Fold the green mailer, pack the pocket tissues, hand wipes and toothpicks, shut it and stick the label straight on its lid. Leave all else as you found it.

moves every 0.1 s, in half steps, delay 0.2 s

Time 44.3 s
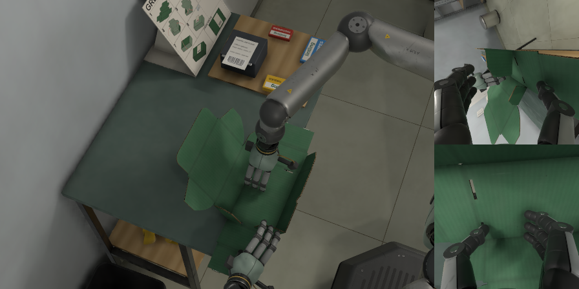C560 R517886450492600498461495408062t500460645i523539646m500539646r477539647e575785494 L509873393525546585436574479113t500566645i523435647m500435647r477435647e538795283

L505506504499512532500
Ri500512503 L505504504499512532500
L504506501497514530500
L504506501499514532500
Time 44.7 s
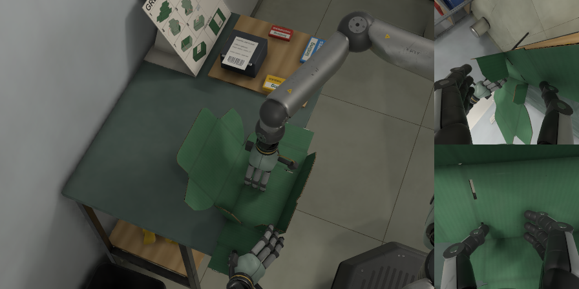C560 R517886450492600498461495408062t500459645i523538646m500539646r477539647e575785494 L509874393521552583418556486120t500570645i523432647m500432647r477432647e538793283

Ri500513503 L506506502499512532500
L506504502500512530500
L504504501500514530500
L504506501499514532500
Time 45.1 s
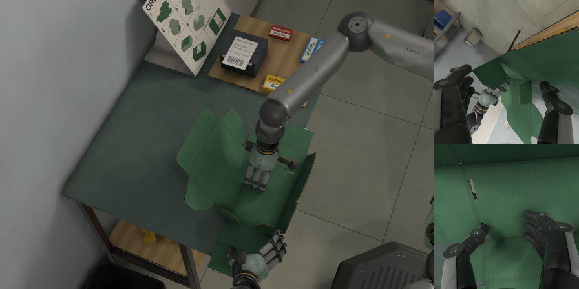C560 R517886450492600498461495408062t500459645i523538646m500539646r477539647e575785494 L510876393516557581406535494120t500570645i523432647m500432647r477432647e539791282

L503506502499512532500
L506506502499512532500
Ri500514503 L504506501500510527500
L503502502501506513500
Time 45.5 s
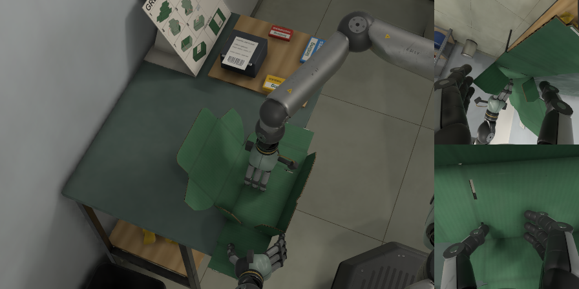C560 R517886450492600498461495408062t500459645i523539646m500539646r477539647e575785494 L511877393510560579401512504120t500570645i523432647m500432647r477432647e540791281

hold
L499500502500500500500
Ri500514503 L499500502
Lt500501499i500499499m500499499r500499499
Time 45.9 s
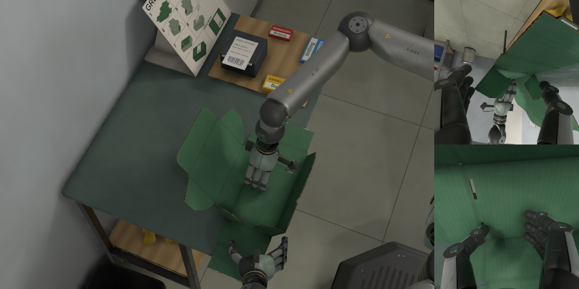C560 R517886450492600498461495408062t500459645i523539646m500539646r477539647e575785494 L512878393507561579400500509120t500570645i523432647m500432647r477432647e541791280

Lt500508496i500491497m500492497r500491497
Lt500520490i500479491m500479491r500479491
Lt500528484i500473487m500471485r500471485
Ri500515503 Lt500525484i500475485m500474485r500474484
Lt500518487i500483489m500484489
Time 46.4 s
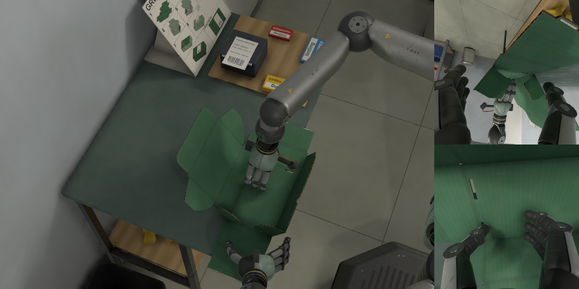C560 R517886450492600497461495408062t500459645i523539647m500539646r477539647e575785495 L512878393507561579400500509126t500580641i523419642m500419642r477419642e541791280

hold
Rt500497500 Lt500505495
hold
Ri500515502 L503506512
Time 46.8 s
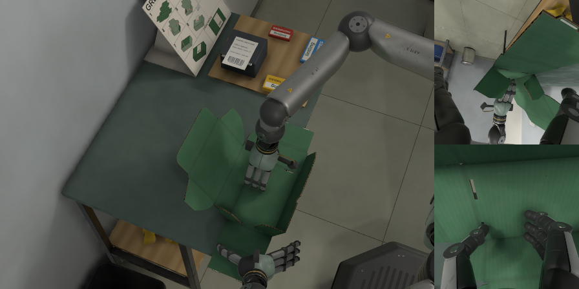C560 R517886450492600497461494408062t500459645i523539647m500539646r477539647e576785495 L512878393507561579400500509126t500601627i523397629m500399629r477399629e541791280

L511518543
L511524563500504500500
L496518559499506502500
L477508545499508502500
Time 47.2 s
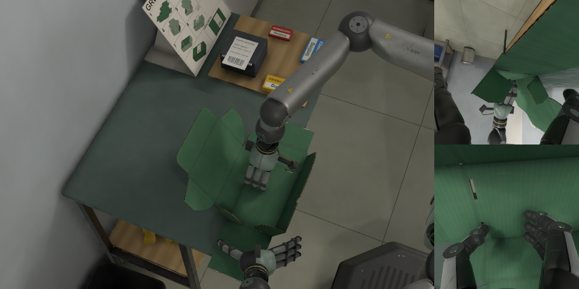C560 R517886450492600497461494408063t500459645i523539647m500539646r477539647e576785495 L513880399507561579400500509126t500602625i523397629m500398629r477399629e538792283

L458502534500510500500
Ri500515502 L453502527500514500500
Rt500497501 L459504525500522500500
L470508520499528502500r500501501
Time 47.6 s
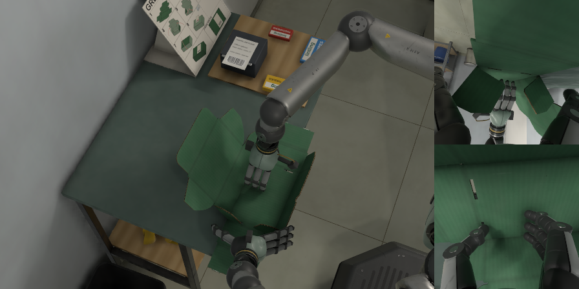C560 R517886450492600497461494408062t500459645i523539647m500539646r477539647e576785495 L508881408513561578401500517126t500602625i523397629m500398629r477397628e530794294

Ri500515501 L487508521500532503500
L501500518502526501500t500497503i500504502m500503502
L508496509500514500500t500494505i500508504m500507504
L508492503500504500500t500491509i500511506m500510506
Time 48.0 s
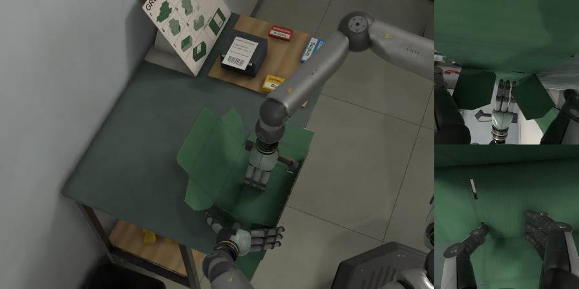C560 R517886450492600498461495408062t500459645i523539647m500539646r477539647e576785495 L503882413529561574407500537126t500602625i523397629m500398629r477397628e524794306

Ri500515502 L507490500503500500500t500489510i500511507m500511507
L507492500t500489509i500511507m500511507
L509494502501498498500t500488509i500511508m500511508
Rt500496500 L510492503502500497500t500499500i500512507m500505503
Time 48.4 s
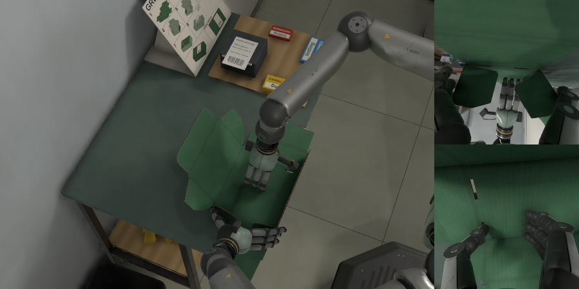C560 R517886450492600498461495408062t500460645i523539646m500539646r477539647e575785494 L505881413532560573409499541126t500594633i523409636m500409636r477397628e523793307

L510492503t500501499i500512507m500499499
L509492504503500500500i500512505
L508490503503500500500i500510503
L508492503t500493505i500498499m500505503r500502502
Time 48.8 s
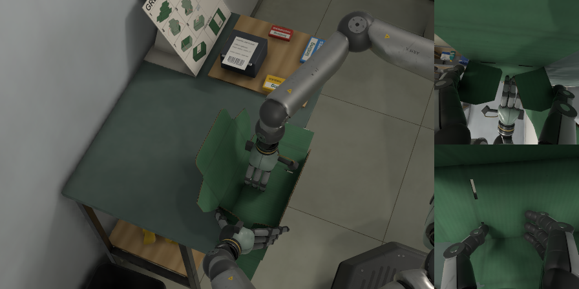C560 R517886450492600498461495408062t500460645i523539646m500539646r477539647e575785494 L507879413532559574408500540126t500591635i523423644m500413638r477397628e524793306

L505494504503500500500t500486508i500499500m500509505r500505504
Lt500480510i500502501m500511506r500507506
Lt500484508i500507503
Lt500488505i500508503m500510504r500506503
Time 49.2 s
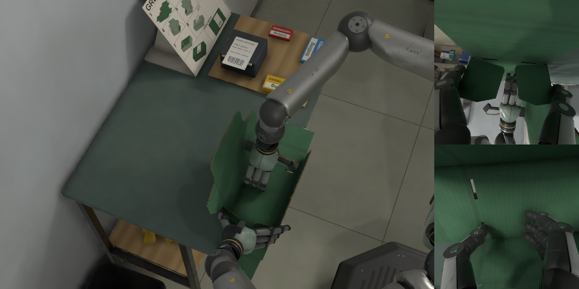C560 R517886450492600498461495408062t500460645i523539646m500539646r477539647e575785494 L508878413532557575408499540126t500586638i523423644m500415640r477400631e524793304

Lt500491504i500510504m500511505r500507503
Ri500515503 L502504504t500491504i500512504m500510505r500507503
Rt500496500 L502508504t500486506i500516504m500511506r500510505
L504512505t500482507i500519503m500512505r500513507
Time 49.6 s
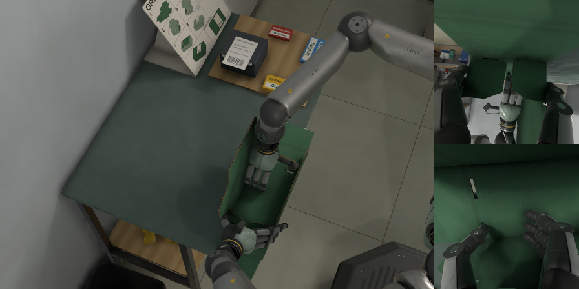C560 R517886450492600498461495408062t500459645i523539646m500539646r477539647e575785494 L508878413532557575408499540126t500577643i523428646m500424644r477409636e524793304

Li500519503m500509503
Lm500508502
Li500519503
Lr500502501
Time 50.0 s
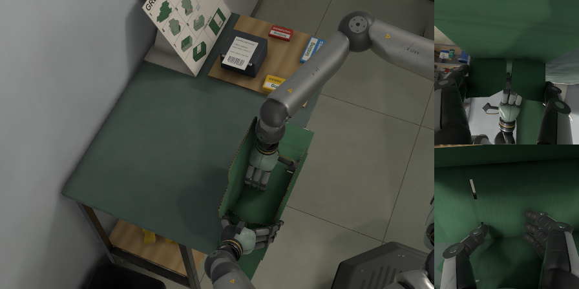C560 R517886450492600498461495408063t500459645i523538646m500539646r477539647e575785495 L507878413532557576408499540126t500576644i523430646m500428647r477421642e524793304

R507520500t500494500i500520502m500503500r500503500 Li500520504
R515502496509502502500t500493500i500520501
R520484493i500521501r500503500
R520466490505504504500i500514499 Lt500485505i500522504m500507502
R528452503501500506500t500496500i500499499m500505500r500506500
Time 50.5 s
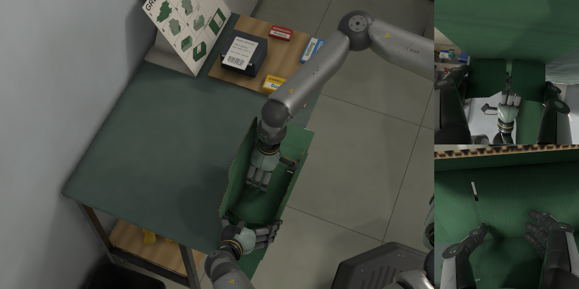C560 R519885449492600499461496408068t500456645i523551648m500541646r477541647e576785495 L507878413532557576408499540126t500575645i523430646m500427646r477423644e525793304

R552456534490490510500t500495500i500494499m500508500r500509500
R563464556482484514500t500492500i500496499m500511500r500511500 Li500523504
R552474561477480518500t500492500i500501499m500510500r500510500
R538482553476478519500e608506590
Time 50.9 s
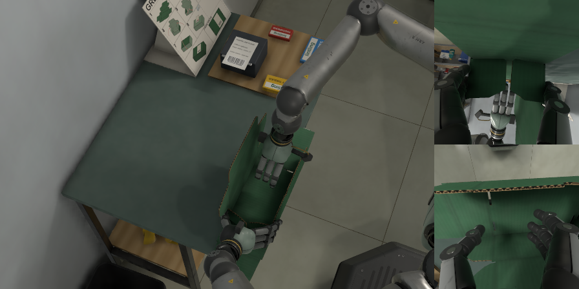C560 R526876453486599495464490407079t500450645i523554647m500547647r477547647e582780504 L507878413532557576408499540126t500576645i523431646m500428646r477423644e524793304

R528488546477478521500t500496500 Lt500483504i500514502m500513503r500504502
R524490545477478521500
R526492546476480522500
R525492551476480522500
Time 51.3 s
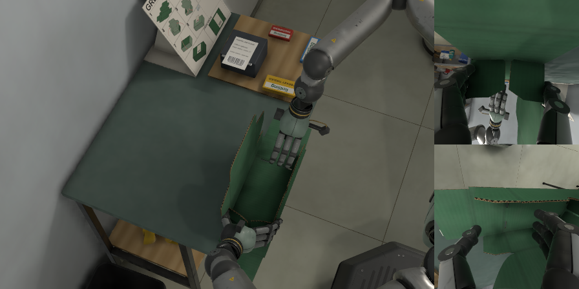C560 R533872464474593476482471406093t500444645i523555647m500555647r477555647e605781524 L508878414532557576408499540126t500574645i523437647m500428646r477425644e524793305

R525492551476478522500 Lt500483504i500515502m500512503r500504502
R518494546476478522500
R504498535477480521500
R490504527477480521500 Li500514502m500510502r500504502
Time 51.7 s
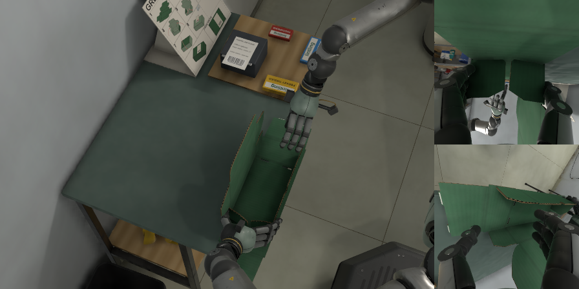C560 R538870474465582455503453412094t500443645i523556646m500555647r477555647e628786533 L508878414533557575409499541126t500574644i523437647m500428646r477425645e524793305

R482506521476478519500
R482508521477478521500
R481508523476480522500
R475508517476480522500 Lt500485504i500513502m500508502r500506502
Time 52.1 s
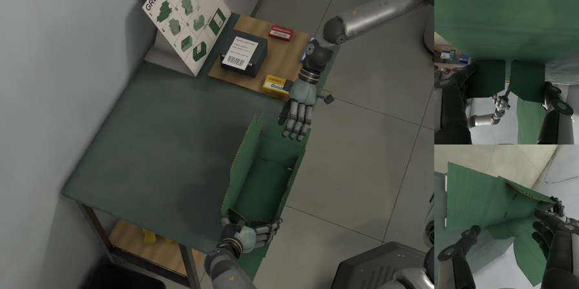C560 R535871480463567435525440424094t500443645i523556646m500555647r477555647e634791535 L508878414533557575409499541126t500574644i523437647m500428645r477425645e524793305

R458508499477480521500 Li500512502
R447508474481482519500
R450508446489488512500
R471504431495498504500
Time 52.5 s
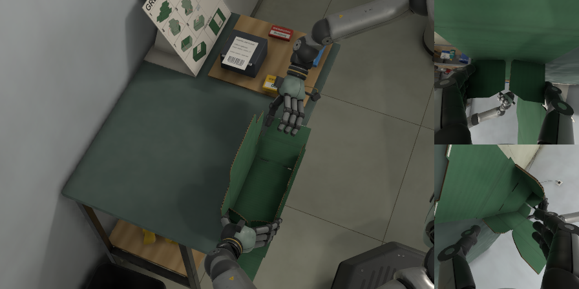C560 R528872481465549420545434440094t500443645i523556646m500555647r477555647e627797532 L508879414533557575409499541126t500574644i523437647m500428645r477426645e524793305

R510498436498508496500 Lt500486504i500511502m500508502
R539498444499516492500e541502515
R540496442499522487500 Lr500505502
R523498432499524484500
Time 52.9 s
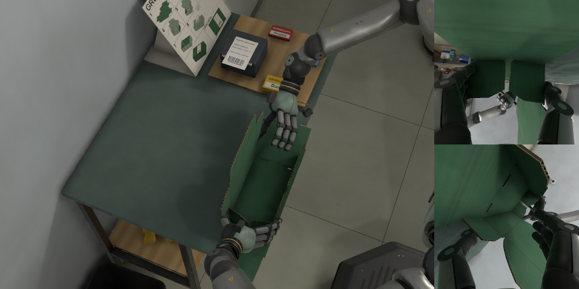C560 R525873468464545418546432443096t500442645i523556646m500555647r477555647e622802530 L508879414533557575409499541126t500574644i523437647m500428645r477426645e524793305

R500502426499526484500t500502500
R477508426499526484500
R457512434497524483500
R444512444497522483500t500505501
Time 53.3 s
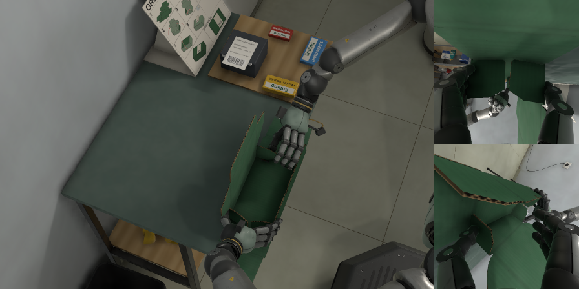C560 R528873455454550426526428436097t500440644i523556646m500555647r477555647e628803532 L508879413533557575409499541126t500574644i523437647m500427645r477426645e524793305

R444506468498520489500
R472498494
R531496518500490507500e522488511
R569492541501476516500
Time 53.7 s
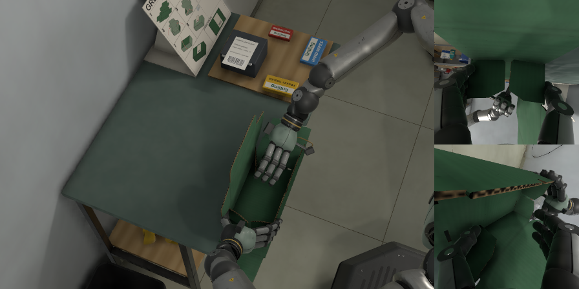C560 R517875445449554433509426434094t500443645i523556646m500555647r477555647e618807527 L508879413533557576409499541126t500574644i523437647m500427645r477426645e524793304

R569490561500474517500
R561488572498482513500t500502500i500497500m500497500r500498500
R564486572492496501500t500505500i500495500m500495500r500494500
R569488561486508492500t500508500i500495500m500495500r500491500
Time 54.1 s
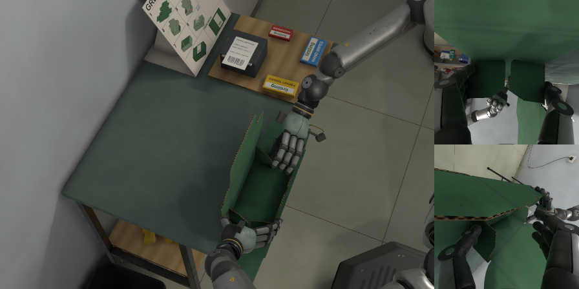C560 R529873455454549426526427436093t500445645i523556646m500555647r477555647e627804531 L508879413533557575409499540126t500574644i523437647m500427645r477426645e524793304

R569490548481516489500t500503500i500494500m500495500r500495500
R562492534479518487500i500494500m500495500r500495500
R557498514478520486500t500500499m500495500
R550500500479522485500t500501500m500497500
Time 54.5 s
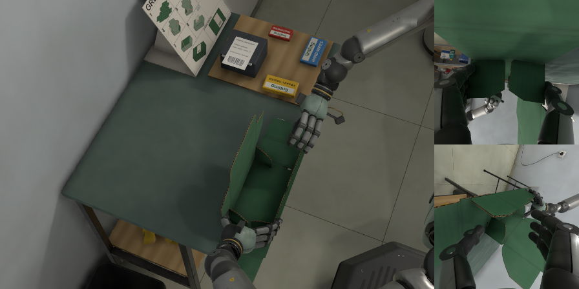C560 R543871468451544424517420443082t500450645i523550646m500549646r477548647e645802535 L508879413533557575409499540126t500574644i523437647m500427645r477426645e524793304

R548502493481522486500t500503500
R542502476484518488500t500501500i500498500m500499500r500499500
R529502447t500506500i500496500m500496500r500496500
R502502437t500502500i500499500m500499500r500499500e477510501
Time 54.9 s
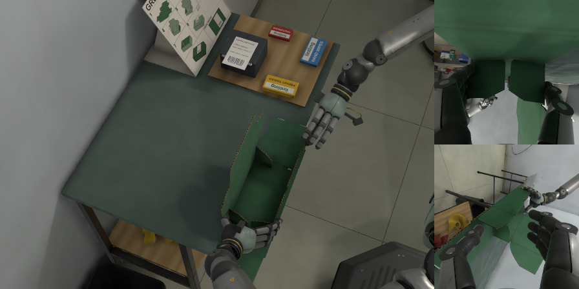C560 R553871468444538427499411454078t500450645i523546646m500546646r477546647e658801535 L508879413533557575409499540126t500574644i523437647m500427645r477426645e524793304

R465504457498496499500i500501500m500501500r500501500
R436504485498492499500m500502500r500502500
R426502500496488499500i500501500m500501500r500501500
R428502497496484499500
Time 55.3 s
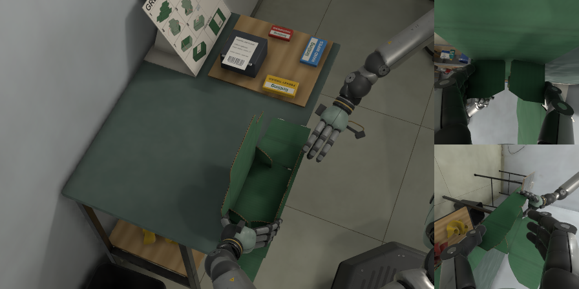C560 R551872458445537426497410457075t500453645i523545646m500545646r477545647e655803534 L508879413533557575409499540126t500574644i523437647m500427645r477426645e524793305

R436504475496484499500 Lt500487504i500507501r500504502
R451508452497484498500
R471512434497482498500t500501500
R491512428496484499500e439516482
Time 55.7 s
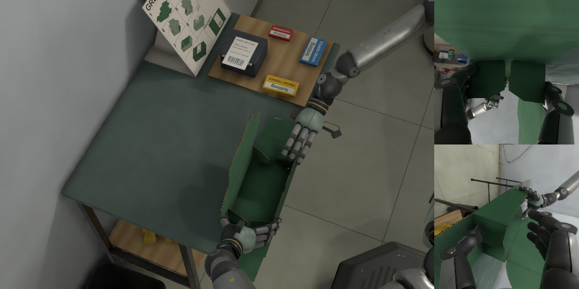C560 R537873455454536419500408460075t500452645i523545646m500545646r477545647e639807533 L507879413532557576408499539126t500574644i523439648m500428645r477426645e524794304

R510508443496488499500e464508488
R514500478e491504496
R501494526502506501500
R495490561503514502500
